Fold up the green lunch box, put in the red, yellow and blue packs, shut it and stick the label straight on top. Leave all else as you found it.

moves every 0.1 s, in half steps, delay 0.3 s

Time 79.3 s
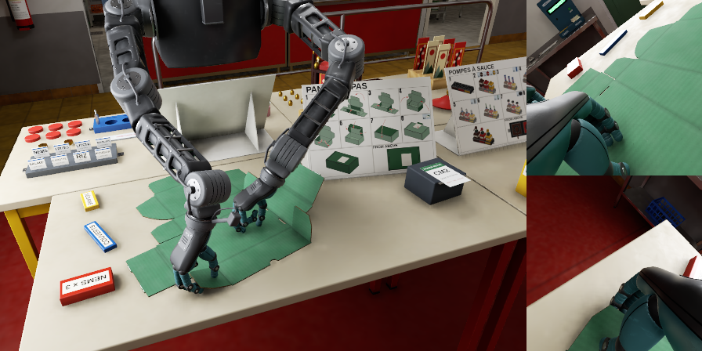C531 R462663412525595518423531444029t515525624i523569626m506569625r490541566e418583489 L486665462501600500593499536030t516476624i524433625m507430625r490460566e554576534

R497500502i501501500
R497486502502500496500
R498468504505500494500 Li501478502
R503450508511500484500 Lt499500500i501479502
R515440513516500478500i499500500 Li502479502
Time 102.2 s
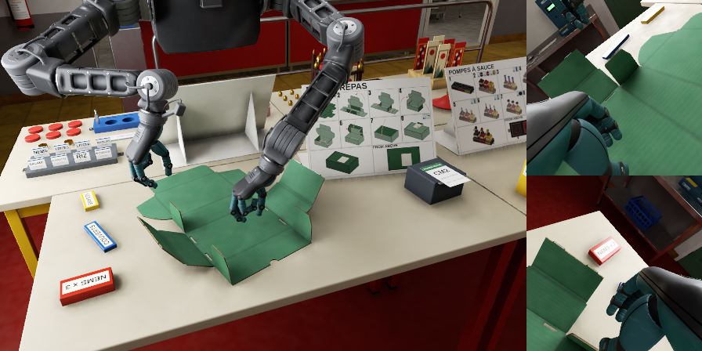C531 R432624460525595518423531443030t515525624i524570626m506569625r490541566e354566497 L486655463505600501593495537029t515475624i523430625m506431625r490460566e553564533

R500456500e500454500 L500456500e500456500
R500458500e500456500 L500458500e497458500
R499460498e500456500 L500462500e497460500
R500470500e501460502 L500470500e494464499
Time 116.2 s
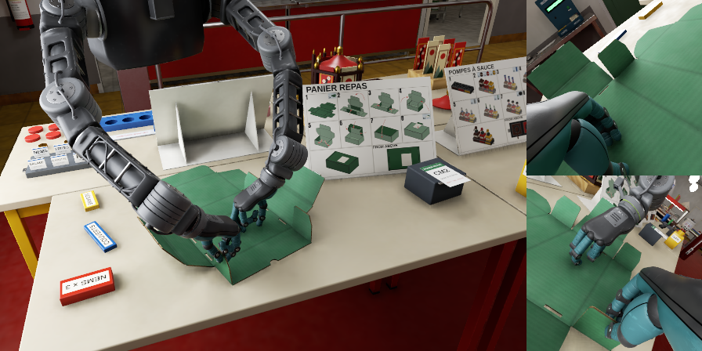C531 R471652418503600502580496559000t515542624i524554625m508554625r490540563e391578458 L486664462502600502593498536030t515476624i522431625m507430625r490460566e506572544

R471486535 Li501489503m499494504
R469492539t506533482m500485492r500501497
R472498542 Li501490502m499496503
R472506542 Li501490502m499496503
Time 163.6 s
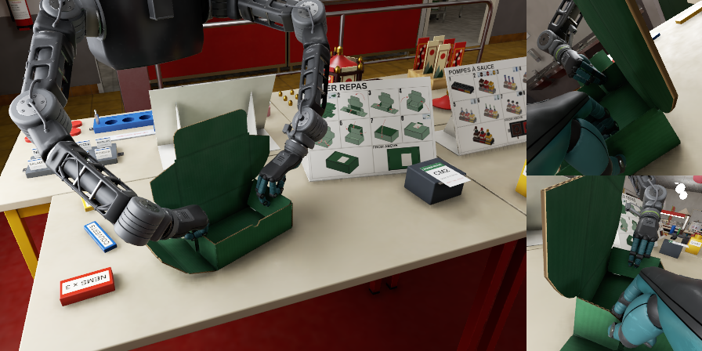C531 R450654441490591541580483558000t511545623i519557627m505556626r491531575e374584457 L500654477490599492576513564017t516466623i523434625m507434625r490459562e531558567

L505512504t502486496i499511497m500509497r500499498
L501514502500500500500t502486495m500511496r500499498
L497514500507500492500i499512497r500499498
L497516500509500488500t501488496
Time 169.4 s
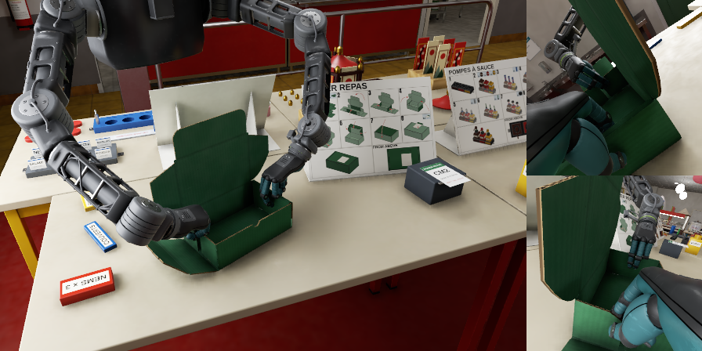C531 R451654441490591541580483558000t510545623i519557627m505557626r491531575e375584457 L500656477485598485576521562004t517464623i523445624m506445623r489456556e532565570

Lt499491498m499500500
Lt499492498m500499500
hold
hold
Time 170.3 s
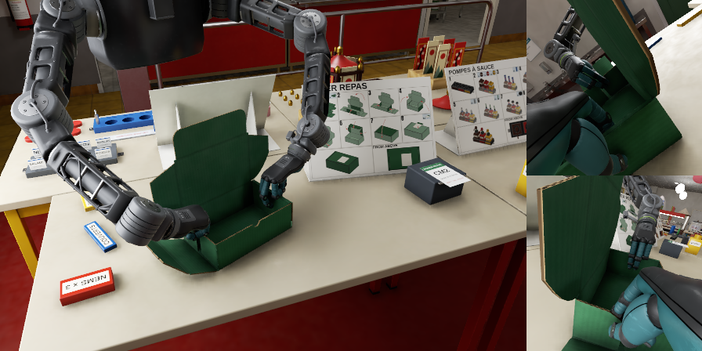C531 R451654441490591541580483558000t510545623i519557627m505557626r491531575e375584457 L500657476486598484576521562007t517467624i523445624m506444623r489456555e532565570

Lt498510500i500489500m500489501r501503508
Lt499508500i500493500m500494500r500502507
L497500502r500501507
L497468502t500501500
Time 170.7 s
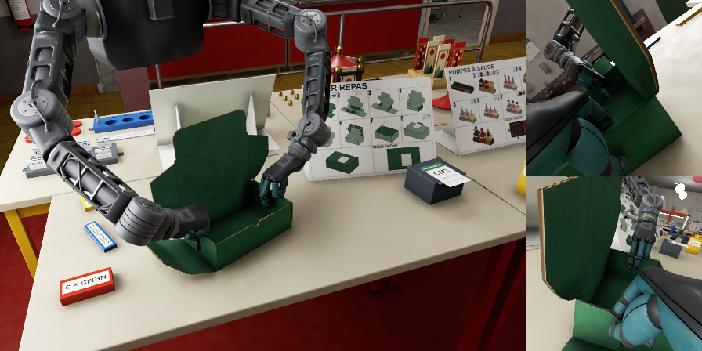C531 R451654441490591541580483557000t510545623i519557627m505557626r491531575e375584457 L501657476487598484576520561020t515470624i524435626m506435625r490458560e532565571

L496428501r500500505
L490412490503504498500r500500501
L479430483508508491500r500500499
L459462466512516486500r500500498
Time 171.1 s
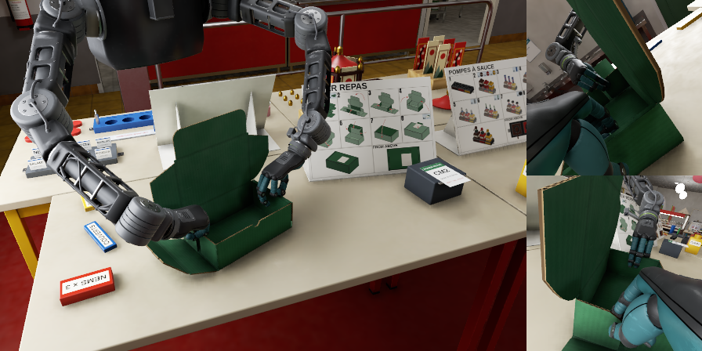C531 R451654441490591541580483557000t510545623i519557627m505556626r491531575e375584457 L500652476486598484576521561030t515476624i524431625m506431625r490460567e532563571

L447490450517522482500r500500498
L438510442519526478500
L437514440520526477500e412508401
L456510458514518482500e435516434
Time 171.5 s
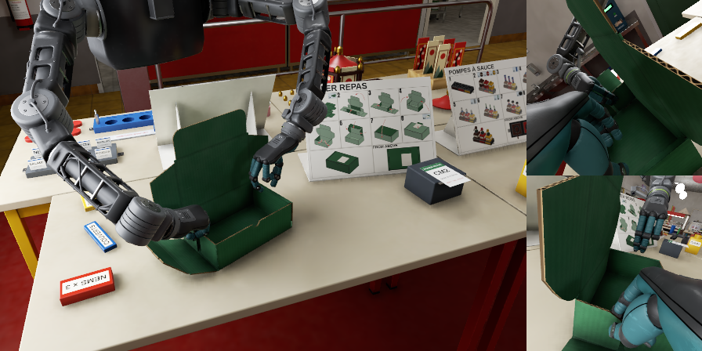C531 R451654441490591541580483557000t510545623i519557627m505557626r491531575e375584457 L496640471492599491582512556030t515476624i524431625m506431625r490460567e532550566

L479508483
hold
hold
hold
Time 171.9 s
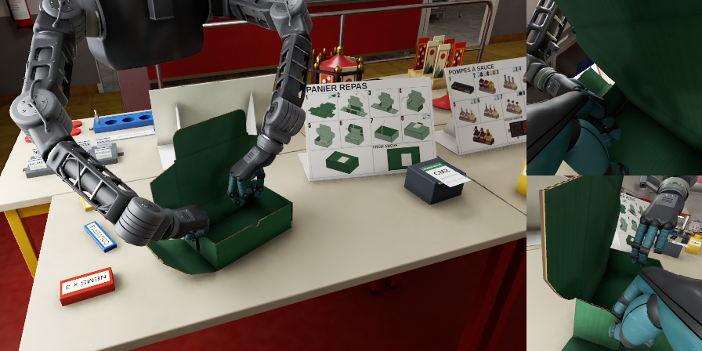C531 R450654440490591541580483557000t510545623i519557627m505556626r491531576e375584457 L486642461504600503590495544030t515476624i524431625m506431625r490460566e517551547

L498500501
hold
Rt500526486
R495510504t500513495i500493498m500494498 L500528503
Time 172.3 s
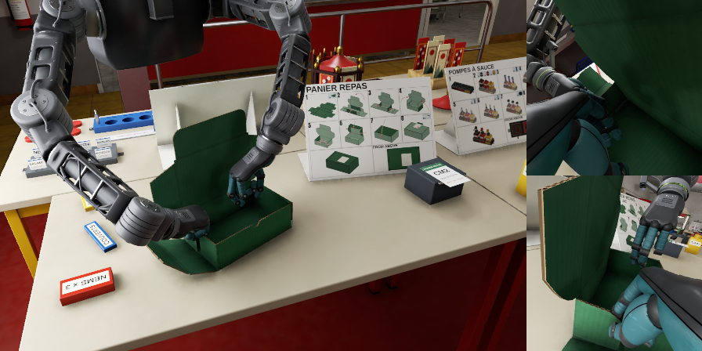C531 R451654441490591541580483557000t510545623i519557627m505557626r491531575e375584457 L486642461505600502590495544030t515476624i524431625m506431625r490460566e516551546

R498504501501500502500t500499500i500501500m500501500r500501500 L501570502
R500500500500500500500t500498500i499502500m500502500r500501500 L500598503
Rt500496500i499504500m500504500r500499500 L498596501
Rt501487500i499512499m500511499r500502497 L500576500
Rt503472501i501519499m500518499r500505494 L502556499
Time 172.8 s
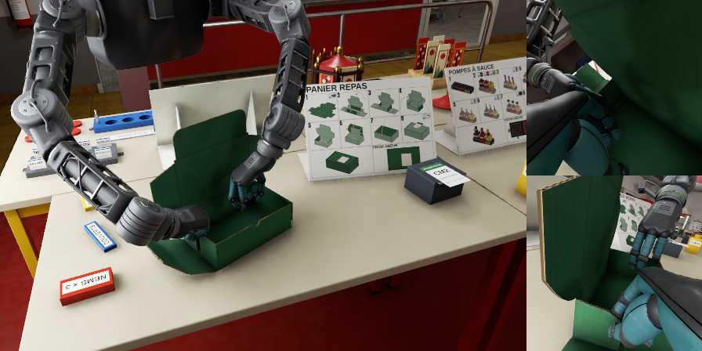C531 R451654441490591541580483557000t511544623i518557627m505557627r491531576e375584457 L486648461505600502590495544030t515476624i524431625m506431625r490460566e514555546

R503486500494494502500t503472501i502519499m501521499r499508492e496484491 L502540499
R504460502482486503500t503480501i505515499r499506495 L500532500
R504440495474486499500i505507499 L504534502
R500436490473492491500m501502500r500501499
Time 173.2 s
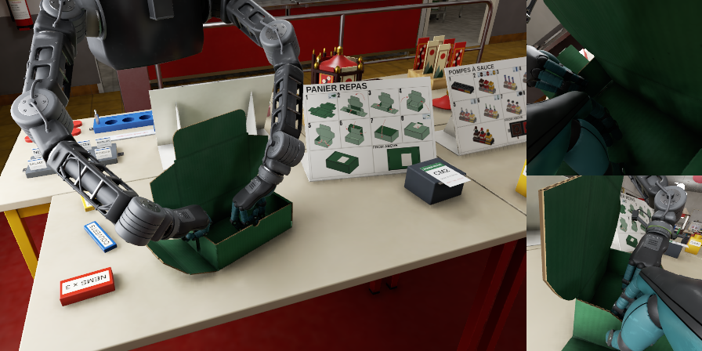C531 R451654441490591541580483557022t512532623i518568626m505568626r491533572e375584457 L486664462504600503590495544030t515476624i524431625m506431625r490460566e508568544

R485444477476498485500r500501499 Li499495502m500497502
R467452460479500483500 Li499495502
R448462444486502485500 Lt499495499i499498501m500500501r500500499
R432470434492502486500e443476498 Lt499491499i499500501m500502500r500500497
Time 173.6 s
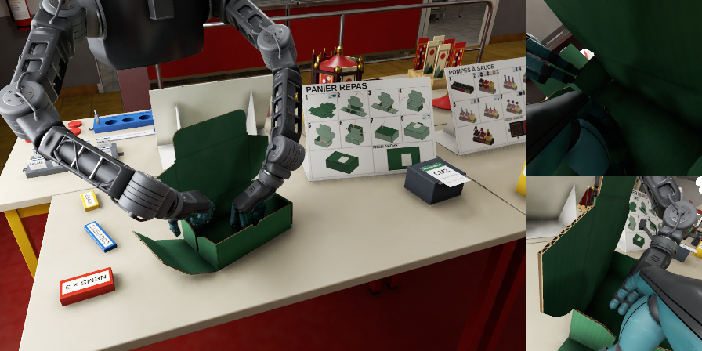C531 R451644439488596526575492565056t515512624i523582625m506582625r490539567e368577453 L485665461503600502590497544027t516476624i524434624m506433624r490460566e506570544

R422474431495502486500
R420476428493502488500 Lr500500497
R420478428493500488500 Lr500500497
R421476429493500488500 Lt499494499i499499501m500499501r500500497
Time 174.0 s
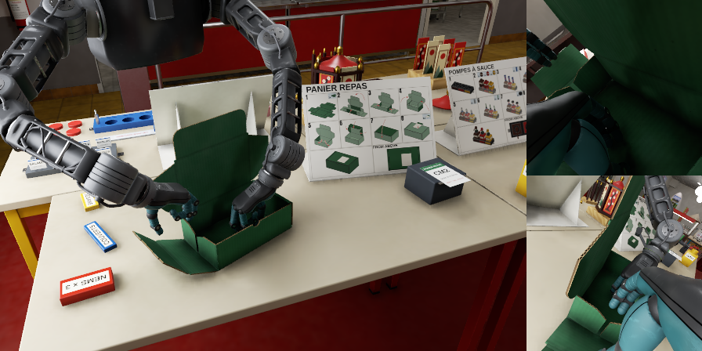C531 R443636428499599515575491566056t515511624i523582625m506582625r490540566e356573452 L485665461503600502590497544027t516476624i524435624m506433624r490460565e506570543

R439482446496500491500 Lt498495499m500498501r500500497
R469492473 Lt498496499i499498501r500499499
Lt498497499m500497501
Lt498497500i500497502r500499502
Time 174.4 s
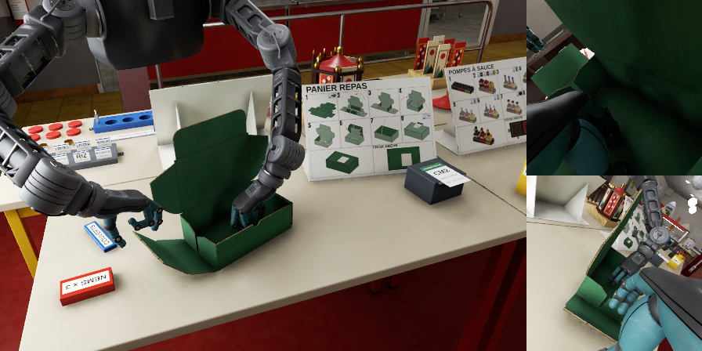C531 R427631413509599510574487566056t515511624i523582625m506582625r490540566e348570453 L486665460503600502590496544026t517476624i524435624m506435624r490460561e506570543

Lt498498500
R496508501 Lt498496500i499498502r500500502
R486534495 L504526509
R477562490502502499500e513514500 L504522509t498497499
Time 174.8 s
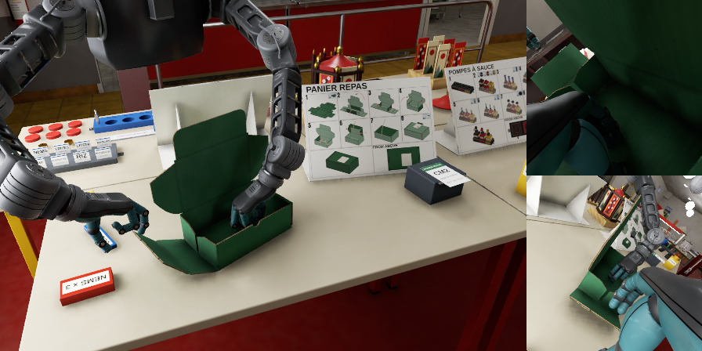C531 R424630410510599509574486566056t515511624i523582625m506582625r490540566e347569453 L486665460503600502590496544026t517476624i524435624m506435624r490459560e506570543

R481574492 Lt498498500i500497501
R491568494503500498500 Lt499499500m500498501r500500501
R498566501
R502558503502500496500 Lt500501500
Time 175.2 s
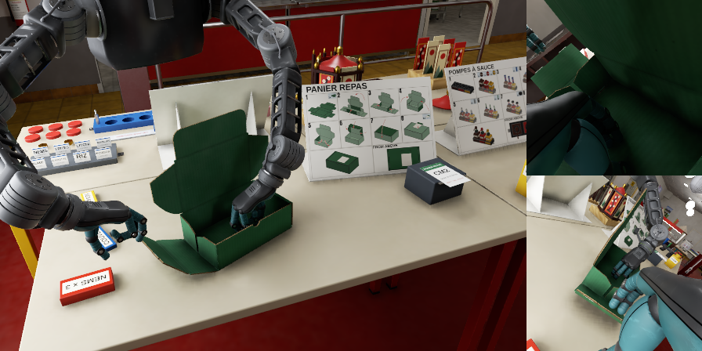C531 R421636409510599510574486566056t515511624i523582625m506582625r490540566e348571453 L486664461503600502590496544025t516475624i524435624m506434624r490459562e506570544

R511530512502500496500 Lm500498501r500500501
R520502520502500496500
R530488530503500498500
R535490536505500496500 Lr500501501
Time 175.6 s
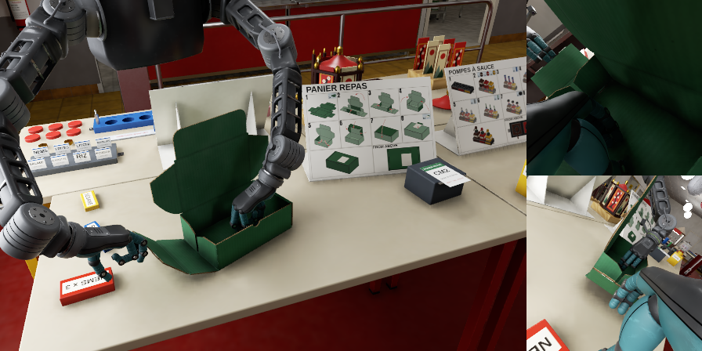C531 R420649408512599511574483565056t515511624i523582625m506582625r490540566e354576454 L486665461503600502590496544024t515473624i524435624m506434624r490459563e507570544

R543488540507500492500
R544482542509500488500
R547476545510500487500e496502501
R550476545512500486500
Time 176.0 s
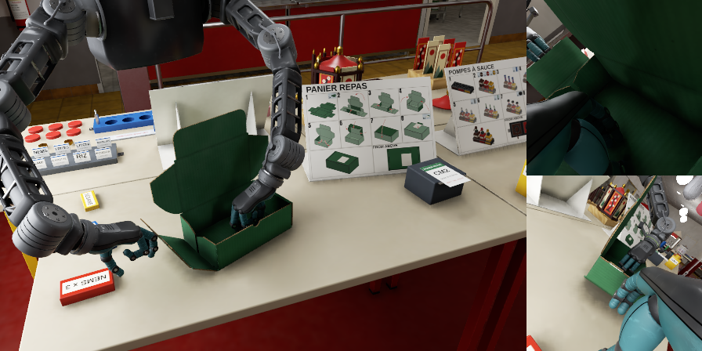C531 R426648413515598514573480565056t515511624i523582625m506582625r490540566e353577455 L486665461503600502590496544024t516473624i524435624m506434624r490459564e507570544

R551482547515500486500
R552488548515500483500
R549496548513500485500
R551500547513500485500
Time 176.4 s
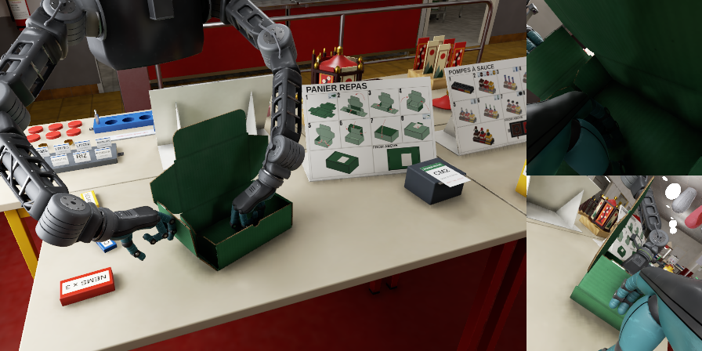C531 R436644422523595520571470563056t515511624i523582625m506582625r490540566e353578455 L486665461503600502590496544024t516473624i524435624m506434624r490460565e507570544

R547508545513500487500
R543512540510500490500e519518508
R533516533505500494500e514512505
R525516523
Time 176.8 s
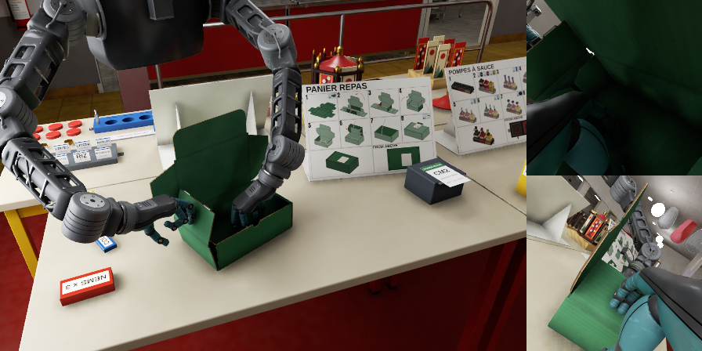C531 R446642431533590529567456560056t515511624i523582625m506582625r490540566e355583457 L486665461503600502590496544024t516473624i524435624m506434624r490460565e507570544

R514512515
Rm500503501
Rm500504501
hold
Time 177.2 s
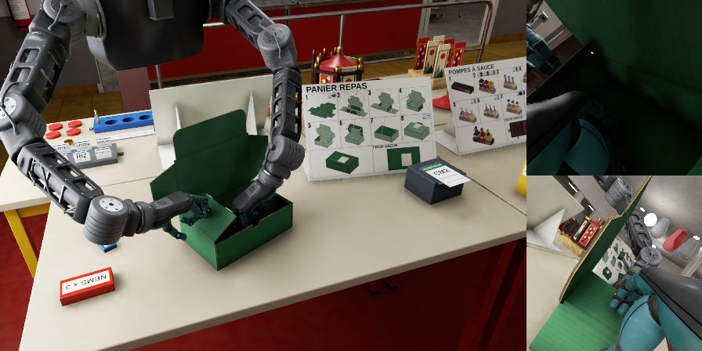C531 R454644437537587533565450557055t515511624i523582625m506580625r490540566e358586458 L486665460503600502590496544024t516473624i524435624m506434624r490460565e507570544

Rt500501500i500499500m500502501
R501506504t500505500i500495500m500496501
R502508503
R502512503t500505500i500495500m500495500
R502514503498500504500t500504500i500495500m500495500
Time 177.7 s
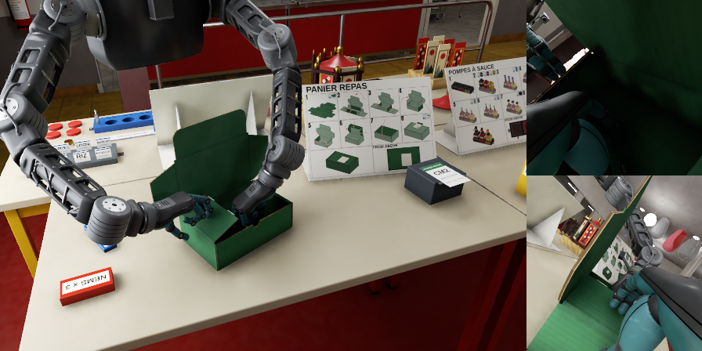C531 R455644438538587533565450557055t515512624i523582625m506581625r490540566e359586458 L486665460503600502590496544024t516473624i524435624m506434624r490460565e507570544

R504514505495500506500t500504500m500494500
R504514505493500508500t500504500i500495500
R504514505490500510500t500504500i500496500m500494500
R505514506487502515500t500504500i500496500m500499500
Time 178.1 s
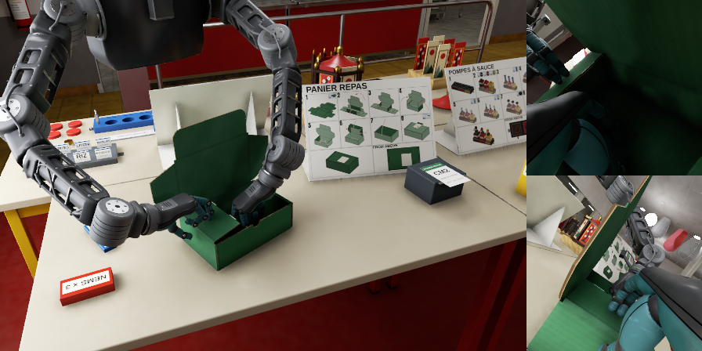C531 R455646438537587533565451558044t515518624i523575625m507578626r490540566e360587458 L486665461503600502590496544024t516473624i524435624m506434624r490460565e507570544

R504514505483502518500t500504500i500501500
R501514504483500521500t500504500
R500514503483500521500t500505500
R500514503483500518500t500505500
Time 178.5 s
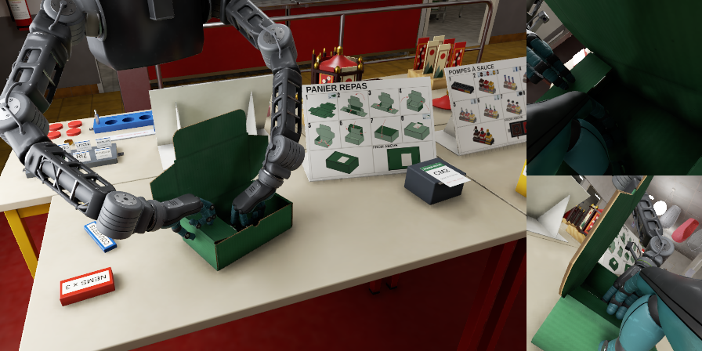C531 R456648439530592526569460561036t515522625i524571625m507574626r490540566e360586458 L486665460503600502590496544024t516473624i524435624m506434624r490460565e507570544

R498514501483500518500t500505500
R496512501485500517500t500505500i500501501
R494512499487500515500t500504500
R494510499490500513500t500506498i500496500m499495499e504482492
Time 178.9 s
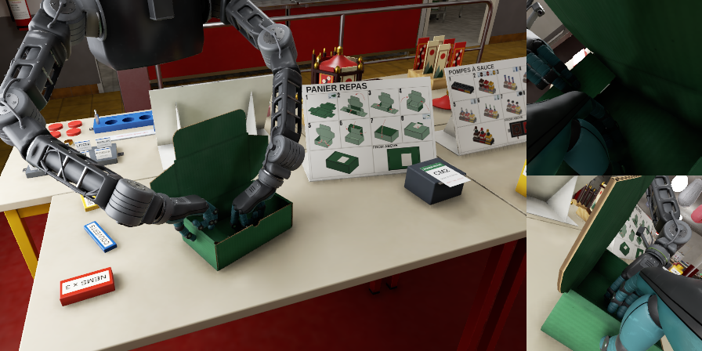C531 R456651439518597515573477564032t515528625i524573625m507575626r490540566e360583456 L486665460503600502590496544024t516473624i524435624m506434624r490460565e507570544

R497510500492500509500r500500498
R496508498495500506500t500505498i500494499m500494499
R493506498r500500498
R492504496500500500500
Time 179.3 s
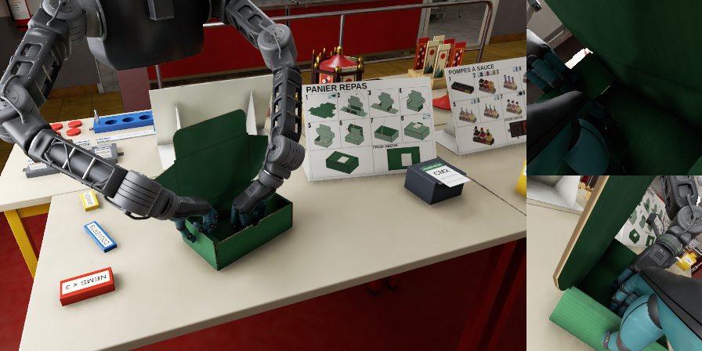C531 R455653438508599507575490566026t515533624i524574626m506574625r490540566e360580455 L486665461503600502590496544024t516473624i524435624m506434624r490460565e507570544

R491502494
Rr500500499
Rt500501500
Rt500502500i499495499m499495499
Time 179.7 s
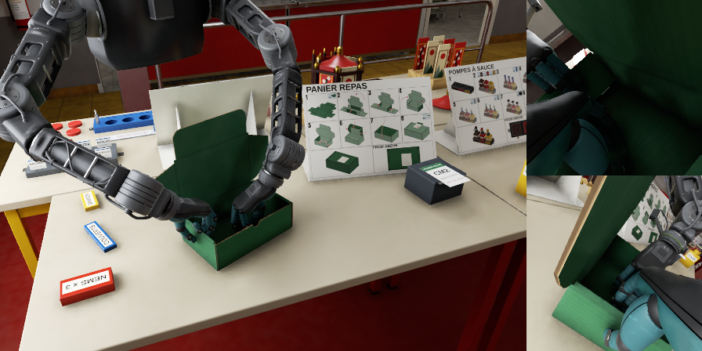C531 R455654438506600506575492566021t515537622i524572626m507572625r490540564e361579454 L486665461503600502590497544024t516473624i524435624m506433624r490460565e507570544

Rt500503499i499494499m499495498r500501499
Rt500504499m500494498
Rt501505499i500493499m500493498
Rt501505498i500492498m500492498r500500499
Rt501506498i499491498
Rt501507497i499490498m499491497
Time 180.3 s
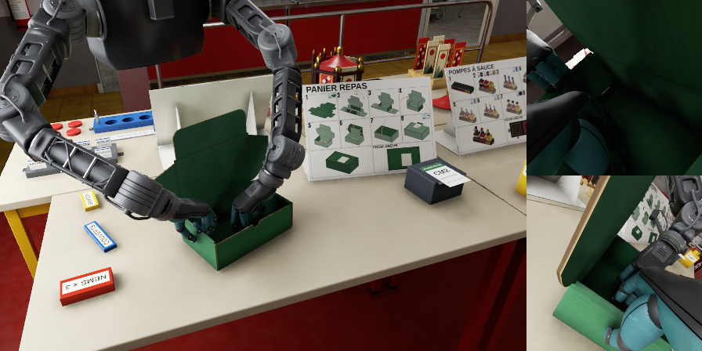C531 R454654437506600506575491566018t515539622i523573626m506572625r490541562e361579454 L486665461503600502590497544024t516473624i524434624m506433624r490460565e506570544

Rt501508497m499491497r500500499
Rt501509497i499490498m500490497
Rt501509497i499489498
Rt501510496m500489497
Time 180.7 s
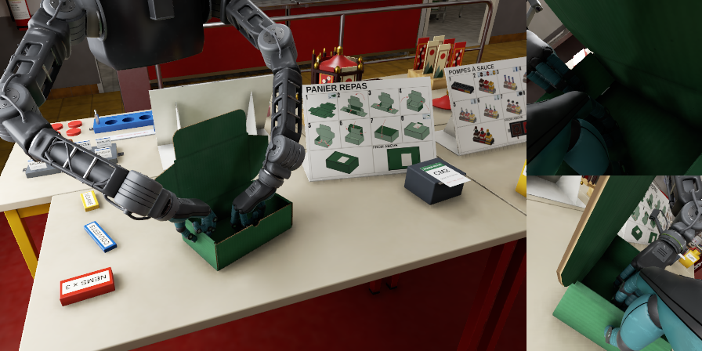C531 R454654437506600506575492566016t516540622i524572625m506572625r490541561e361579454 L486665461503600502590497544024t516473624i524434624m506433624r490460565e506570544

Rt501511495i499488497r500500499
R497500500498500501500t501512495m499489496
R498500501496500505500t502513495i499488497m499488496
R498498501496500505500t502514494i499488497r500501499
